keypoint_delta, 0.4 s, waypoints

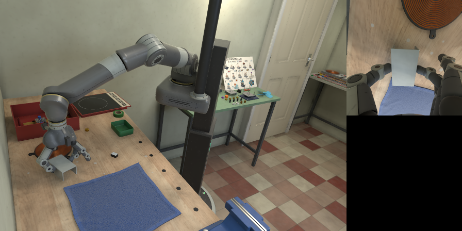R -360 685 813, 1 100 0, 61 0 79, 55, tips 0 -41 166, 30 94 176, 0 38 166, -30 99 175. Base. Camera 1615, 5 46 89, 99 -12 0

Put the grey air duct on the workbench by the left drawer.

R500506501508500511490500488t500506499i500500500m500491498r500500500 B500500500
